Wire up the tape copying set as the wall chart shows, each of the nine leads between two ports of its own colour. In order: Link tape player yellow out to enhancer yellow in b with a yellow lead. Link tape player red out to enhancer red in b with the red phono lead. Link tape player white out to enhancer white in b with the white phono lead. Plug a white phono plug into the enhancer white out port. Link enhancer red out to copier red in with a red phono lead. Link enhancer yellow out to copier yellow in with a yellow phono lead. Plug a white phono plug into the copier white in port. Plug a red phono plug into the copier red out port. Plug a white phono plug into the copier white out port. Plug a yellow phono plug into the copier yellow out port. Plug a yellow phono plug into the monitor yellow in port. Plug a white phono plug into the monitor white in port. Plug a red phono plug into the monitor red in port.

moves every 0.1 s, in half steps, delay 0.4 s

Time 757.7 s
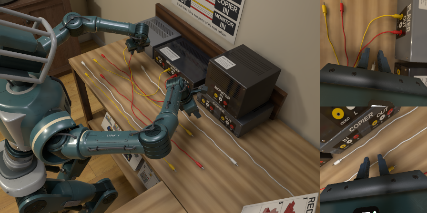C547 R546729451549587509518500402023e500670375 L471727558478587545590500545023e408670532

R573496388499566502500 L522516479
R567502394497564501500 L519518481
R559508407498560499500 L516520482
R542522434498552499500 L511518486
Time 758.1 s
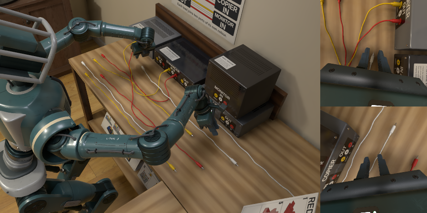C547 R563728427548587485470501405023e499671370 L477728552478587545590501544023e414672526

R527532460500540500500 L508514491
R512530484500524500500 L505508496
R505518496498512499500
R501508503 L501502498
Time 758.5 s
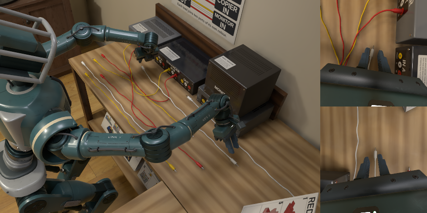C547 R575728408537587467434500425023e500673374 L481732549478587545590501544023e418675522

R499504502
hold
hold
R498512508 L497514501501502498500
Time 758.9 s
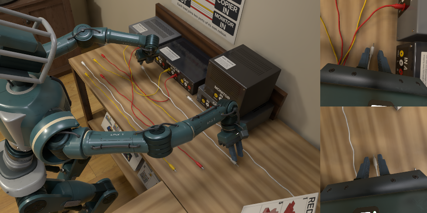C547 R579734403529587460419500441023e502677380 L482734547478587545590500544023e420677520

R495528516503500499500 L496530502501504498500
R495542516 L495544504500506500500
R496546510e502514508 L496548502498504499500
R498538503 L497538501
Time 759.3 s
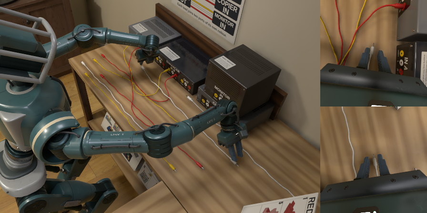C547 R579734403530586460420500440023e502678381 L482734547478587545590500544023e420677520

R499524502 L500524500500502500500
R500512500 L500510500
hold
hold
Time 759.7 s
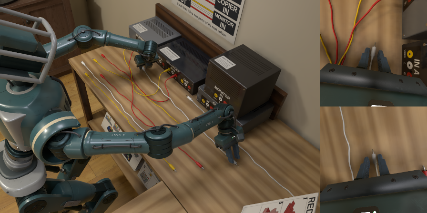C547 R578742405530587461420501440023e502680382 L481742548480587546591500541023e418680523

R500504500500500500477 L500504500500500500477
hold
hold
hold
